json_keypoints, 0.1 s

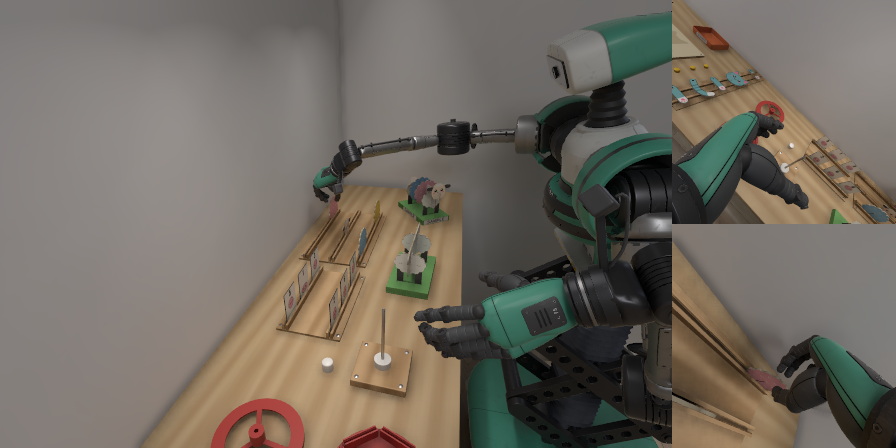R 719 -208 85, -8 -52 -85, 100 -8 -4, 21, tips 15 29 124, 21 65 125, 4 65 125, -10 40 66, -21 39 60. L 366 444 236, 57 -69 -45, -69 -70 20, 96, tips 15 12 123, 21 -106 124, 4 -106 125, -13 -107 122, -28 -104 102. Base. Camera 414 872 561, 23 -86 -45, -97 -24 -4
{"right": {"points": [728.6, -145.8, 186.5, 698.7, -206.7, 85.4, 739.3, -210.0, 83.7], "thumb": [14.6, 28.9, 124.3], "index": [21.0, 64.6, 125.2], "middle": [4.3, 64.7, 125.0], "ring": [-9.7, 39.9, 66.0], "little": [-21.3, 39.2, 59.6]}, "left": {"points": [297.8, 526.5, 290.7, 326.0, 403.4, 248.1, 405.7, 484.4, 224.8], "thumb": [15.1, 12.0, 123.1], "index": [21.1, -105.6, 124.2], "middle": [4.0, -106.2, 125.3], "ring": [-12.6, -106.9, 121.5], "little": [-28.1, -104.4, 102.2]}, "base": [0.0, 0.0, 0.000]}

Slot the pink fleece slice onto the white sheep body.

{"right": {"points": [728.4, -147.9, 167.1, 698.5, -208.8, 66.0, 739.2, -212.2, 64.3], "thumb": [14.6, 28.7, 124.3], "index": [21.0, 64.5, 125.0], "middle": [4.4, 63.8, 124.2], "ring": [-9.8, 40.1, 65.6], "little": [-21.1, 39.2, 59.7]}, "left": {"points": [297.9, 526.4, 290.7, 326.1, 403.3, 248.1, 405.8, 484.3, 224.8]}, "base": [0.0, 0.1, 0.000]}
